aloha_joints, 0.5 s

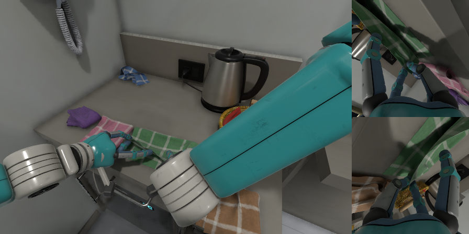R joints 76 -6 -123 78 -144 71 -37, 400 17 170, 66 -5 -75, 74 -15 66, 0, tips 0 -4 124, 76 0 122, 0 4 127, -75 0 122. L joints -4 30 -36 99 -12 -25 44, 424 217 170, 80 -27 -53, -53 10 -84, 0, tips 0 -1 123, 76 0 122, 0 -9 126, -83 0 119. Torso joints 561. Base. Head 13 41. Camera 158 18 533, 73 16 -66, 22 -98 0
[-0.071, 0.524, -0.622, 1.734, -0.211, -0.445, 0.771, 0.00, 0.000, -0.001, 0.123, 0.076, 0.000, 0.122, 0.000, -0.009, 0.126, -0.083, 0.000, 0.119, 1.331, -0.101, -2.150, 1.367, -2.518, 1.234, -0.641, 0.00, 0.000, -0.004, 0.124, 0.076, 0.000, 0.122, 0.000, 0.004, 0.127, -0.075, 0.000, 0.122, 0.561, 0.000, 0.000, 0.000, 0.218, 0.721]

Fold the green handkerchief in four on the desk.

[-0.082, 0.520, -0.614, 1.731, -0.221, -0.425, 0.773, 0.00, 0.000, -0.016, 0.113, 0.075, 0.000, 0.122, 0.000, 0.018, 0.108, -0.084, 0.000, 0.118, 1.326, -0.106, -2.155, 1.366, -2.522, 1.239, -0.635, 0.00, 0.000, 0.017, 0.111, 0.075, 0.000, 0.122, 0.000, -0.030, 0.104, -0.075, 0.000, 0.122, 0.561, 0.000, 0.000, 0.000, 0.221, 0.722]
